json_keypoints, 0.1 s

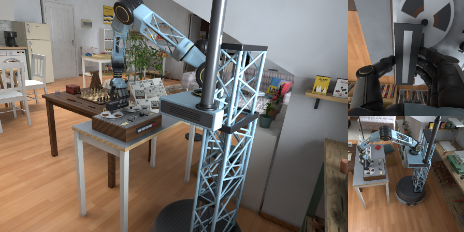R 745 28 171, 0 0 -100, -99 -13 0, 48, tips 0 -36 175, 30 35 178, 0 35 178, -30 35 178. Base. Camera -507 1002 630, 57 -75 -33, -78 -63 8
{"arm": {"points": [744.5, 27.9, 290.6, 778.2, 32.7, 170.6, 710.9, 24.2, 170.5], "thumb": [0.0, -36.0, 175.2], "index": [30.3, 35.1, 177.9], "middle": [0.0, 35.0, 177.9], "ring": [-30.3, 34.9, 177.8]}, "base": [0.0, 0.0, 0.000]}

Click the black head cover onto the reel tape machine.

{"arm": {"points": [712.6, 24.9, 313.9, 738.8, 28.9, 193.9, 686.4, 22.2, 193.9], "thumb": [0.0, -7.3, 166.2], "index": [30.3, 18.2, 173.9], "middle": [0.0, 19.2, 174.0], "ring": [-30.3, 19.1, 173.9]}, "base": [-0.1, 0.0, 0.000]}
